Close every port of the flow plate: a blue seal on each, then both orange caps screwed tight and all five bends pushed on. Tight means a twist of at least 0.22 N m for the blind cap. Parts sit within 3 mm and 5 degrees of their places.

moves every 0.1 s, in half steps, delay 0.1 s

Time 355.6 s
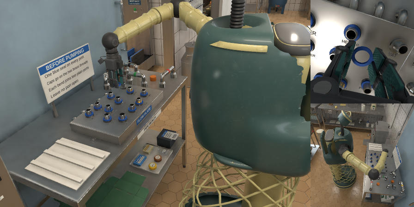C531 R440654573500600499545501589038e530576648

R519510599
R516522586
R509530555
R504532522
R501520502
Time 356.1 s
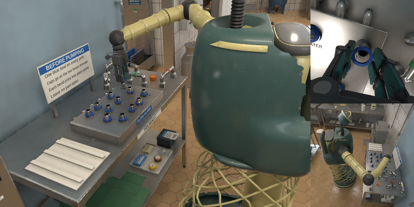C531 R444659595500600499545501589038e547582654

R501506498
hold
hold
R497506497
R497514497
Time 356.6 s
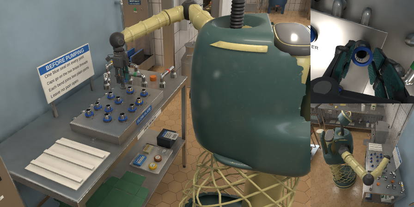C531 R444661595500600500545500589038e547583654

R497522497
R499528498
R499526498
R501520498500500500510
R502512501
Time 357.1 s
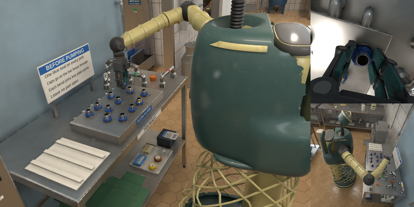C531 R443667595500600500545500589040e545584654

R500504500
hold
hold
hold
R500484500
R499466502
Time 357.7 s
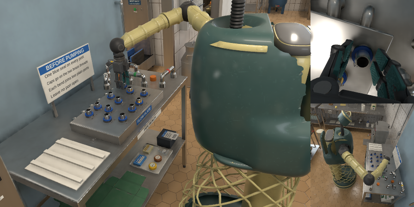C531 R443668595500600500545500589048e545584654

R496442513
R491428531500506500512
R485444556500532500500e522494504
R480474575500560500500
R477496591501570498500
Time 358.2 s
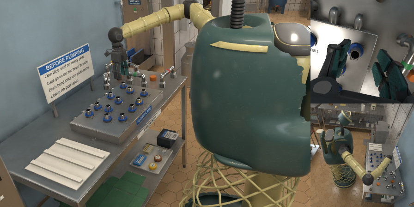C531 R442654602500600500554500584061e549581654

R472498600502568499500
R472500600502566501500
R475500599502566501500
R474500603502566501500
R474502603502564501500
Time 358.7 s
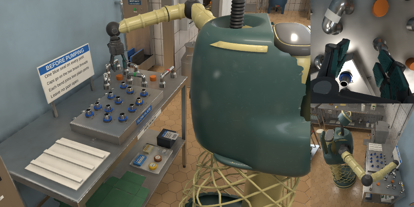C531 R434654631500600499595500530060e551581655

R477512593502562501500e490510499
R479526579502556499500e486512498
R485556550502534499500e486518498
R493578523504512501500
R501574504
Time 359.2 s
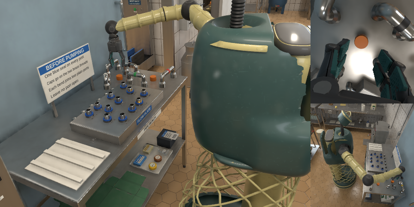C531 R429660651501600499599499486060e548584654

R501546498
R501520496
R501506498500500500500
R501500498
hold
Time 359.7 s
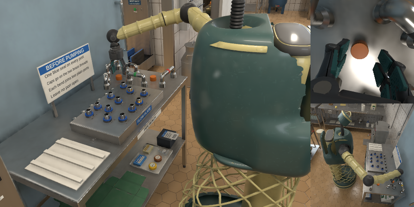C531 R429671652500600500599500485060e546587654

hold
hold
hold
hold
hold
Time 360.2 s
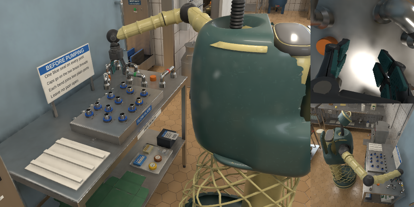C531 R429671652500600500599500485060e546587654

R501484498
R498464499
R492436498
R480420498500498500500
R449434495500486500500
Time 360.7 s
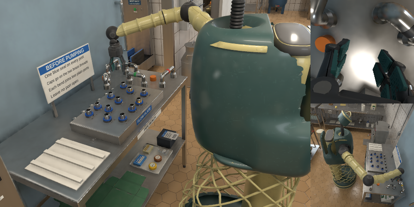C531 R429664652500600500599500485060e547585654

R416460494500472500500
R402494494501466498500
R407522496500468500500e410512467
R442556498501480502500e439530480
R475580499
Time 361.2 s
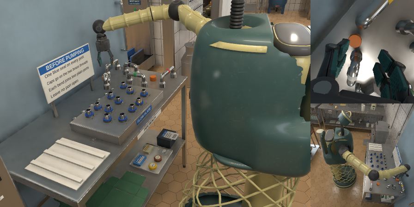C531 R407658651501600499600499510060e525583647

R494572498502498501500
R499546498
R499520496
R501506498
hold
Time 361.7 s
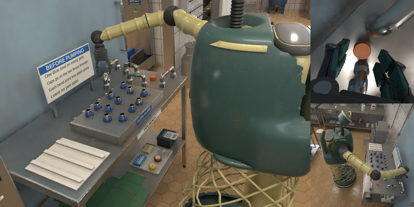C531 R405671651501600500599499511060e522588646

R502500501
hold
hold
R501496498
R502496499
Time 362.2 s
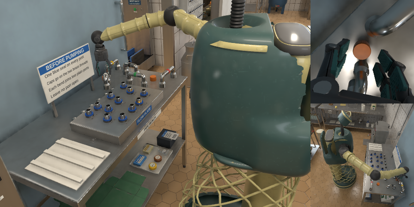C531 R405671651500600500599500511060e522588646

hold
hold
hold
R499504498
R499510498
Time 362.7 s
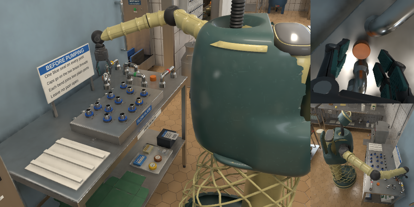C531 R405671651500600500599500511060e523588646

R499516498
R498522499
R499530498
R501536498
R501532498
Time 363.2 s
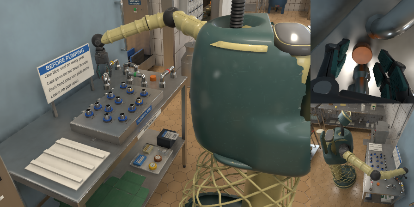C531 R405679651501600500599499511060e521591646

R501520498
R501508498
hold
R501498498500500500469
hold
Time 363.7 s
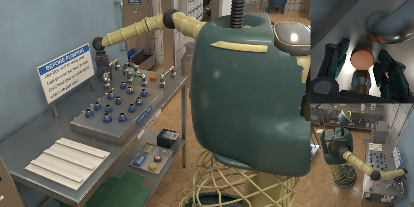C531 R405681651500600500599500511060e521592645

hold
hold
hold
hold
R501484498
R501466498
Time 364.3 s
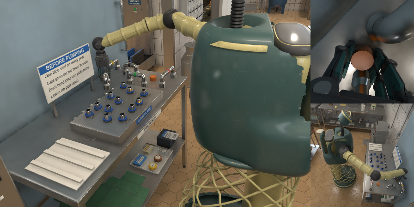C531 R405681651501600500599499511039e521592645

R501436498
R499410498
R502398494
R509402484500496500500
R526426462500478500500
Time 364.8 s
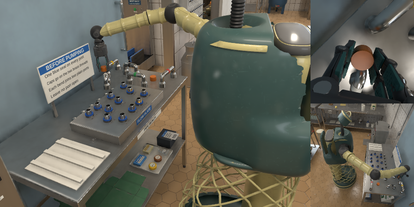C531 R405661650500600500599500512039e524584646

R543454440500458500500
R554480422499446498500e547498518
R559494415499444498500
R560500411499444498500
R560498411498446499500
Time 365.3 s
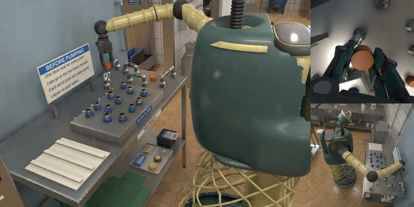C531 R418653632500600501586500551039e535580650

R562500412498446499500
R561500414499444498500
R559502413499444498500
R560500411499444498500
R562500412499446498500e517506505
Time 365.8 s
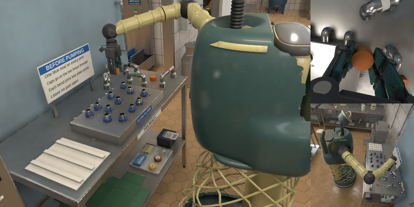C531 R436652606500600501545499589039e546580653

R562500412499444498500e517508507
R560502411496444499500
R559502413496444499500
R554508422499448498500
R545516434499456498500
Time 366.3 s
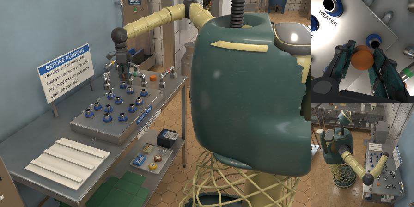C531 R450653586499600500501500600039e548580654

R527528458499474498500
R511532483
R504520495
R501506496
hold
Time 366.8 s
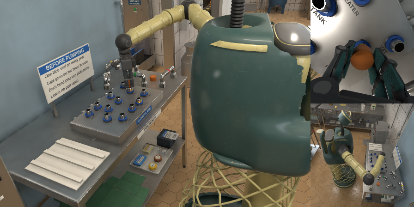C531 R455658578501600500485500599039e546581654

hold
hold
R500500500
R500502500
hold
hold
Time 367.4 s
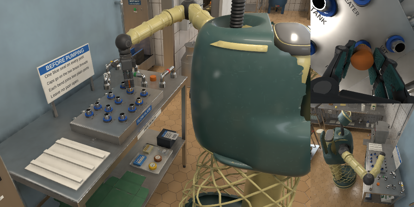C531 R455659578501600500485500599039e546582654

hold
R500504500499492502500
R500508500499486502500
R500510500500488500500
R498512499500492500500
R498514499
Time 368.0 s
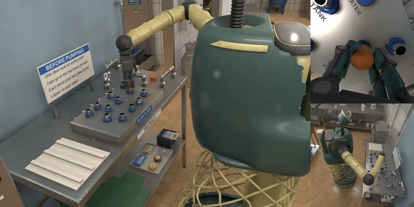C531 R455661578500600500477500597039e546582654

R501516498502498501500
R501514498
R501512498
Re503510503
hold
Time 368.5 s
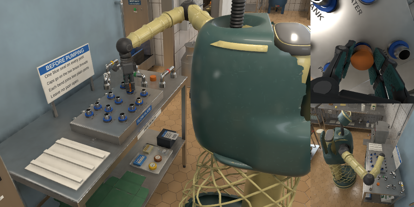C531 R455664578500600500476500597039e546584654

R498506499
hold
R498506499500508500500
R498506499500544500500
R498506499500582500500
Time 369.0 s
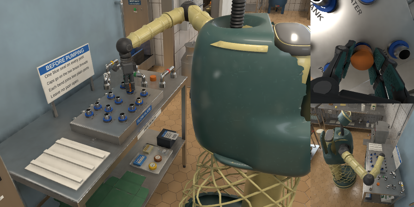C531 R455664578500600500482500598039e546584654

R498506499500600500500
R498506499500604500500e498506499
R500506500500604500500
R500506500500606500500
R500506500500606500500
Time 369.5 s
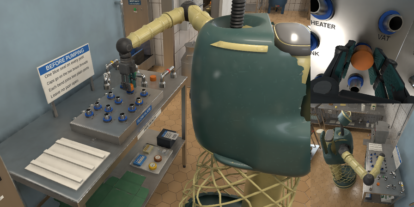C531 R455664578500600500560500580039e546584654

R500504500500604500500e502502501
R500504500500604500500
R500504500502606501500
R500504500502606499500e499502502
R500504500500606500500
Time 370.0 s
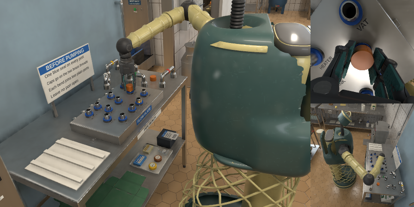C531 R455664578500600500600500495039e546583654

R500504500500606500500
R500504500501604498500
R500504500501604498500e496504499
R500504500501606498500
R500504500501604498500
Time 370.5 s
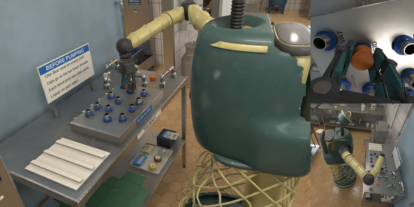C531 R455664578500600500552500415039e546583654

R500502500501606498500
R500502500501606498500e498500499
R500502500501606498500
R500502500501604498500e496502499
R500502500501604498500
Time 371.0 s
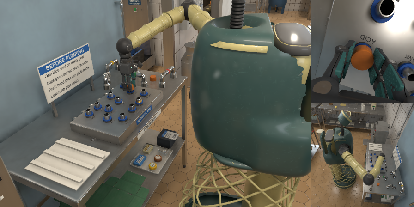C531 R455664578500600500450500414039e546583654

R500502500501604498500
R500502500501606498500e496502499
R500502500501602498510
R500502500501572498500
R500502500501532498500
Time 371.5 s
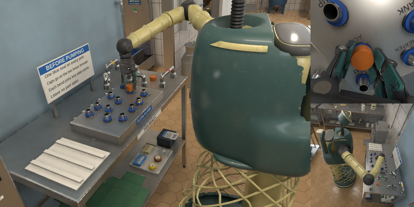C531 R455664578500600500401500483040e546583654

hold
R501498498500498500500
R501498498500468500500
R501498498500426500500
R499498498500402500500e498504499
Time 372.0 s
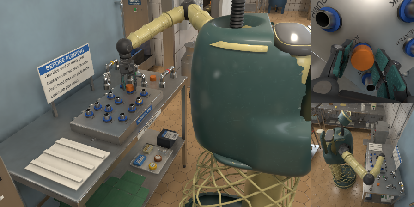C531 R455664578500600500402500481049e546582653

R499500498500396500500
R500500500500398500500
R500498500500396500500e500502500
R501498498498396499500
R501500498498396499500
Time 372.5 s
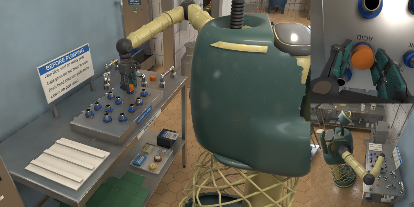C531 R455664578500600500452500412049e545583653

R500498500500396500500e500502500
R501498498500398500500
R501498498500396500500
R500498500500396500500e500504500
R500498500500396500500
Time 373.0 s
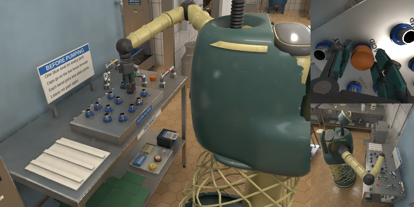C531 R455664578500600500545500411049e546583653

R500500500498396499500
R501500498498398499500
R501498498500398500500e500502500
R501498498500396500500
R500500500500396500500
